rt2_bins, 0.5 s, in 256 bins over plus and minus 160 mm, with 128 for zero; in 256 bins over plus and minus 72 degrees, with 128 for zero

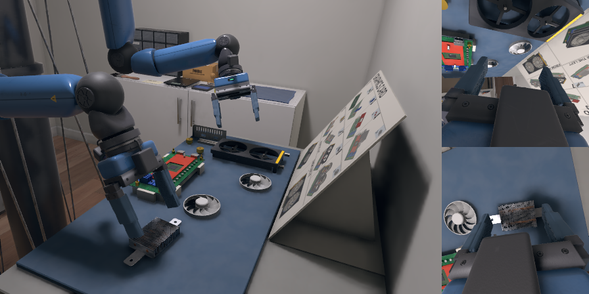R 481 -200 918, 47 -6 -88, -12 -99 0, 90. L 496 186 986, 40 -51 -77, 91 32 26, 94. Base. Camera 738 -577 1253, -32 86 -41, 93 37 6

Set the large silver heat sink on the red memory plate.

0 128 128 125 128 127 128 10 128 128 128 128 128 128 0 128 128 128
